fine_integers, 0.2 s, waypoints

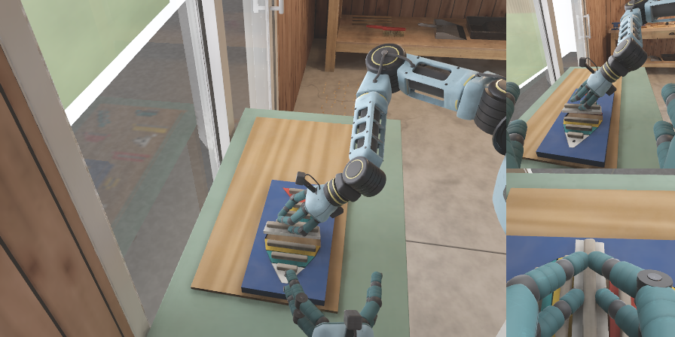R 514 -228 93, 70 -18 -69, -25 -97 -1, 0, tips 19 -8 131, 19 5 131, -19 11 131, -19 -13 131. L 489 84 276, -9 -99 -7, -99 9 -8, 112, tips 19 66 131, 19 -66 131, -19 -66 131, -19 66 131. Base. Camera 612 470 866, -3 -76 -65, -100 8 -5
51422,-22764,9302,27856,-3664,11875,0,1857,-833,13074,1857,456,13093,-1857,1123,13115,-1857,-1313,13093,48890,8400,27607,11525,-13596,11705,11170,1858,6610,13104,1857,-6616,13100,-1857,-6616,13100,-1857,6614,13101,0,0,0

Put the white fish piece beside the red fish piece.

51002,-22830,8860,27587,-4213,11626,0,1857,-539,12950,1857,0,12870,-1857,521,12903,-1857,-714,12893,48859,8385,27611,11545,-13599,11688,11170,1858,6612,13103,1857,-6616,13100,-1857,-6616,13100,-1857,6616,13100,5,2,-1
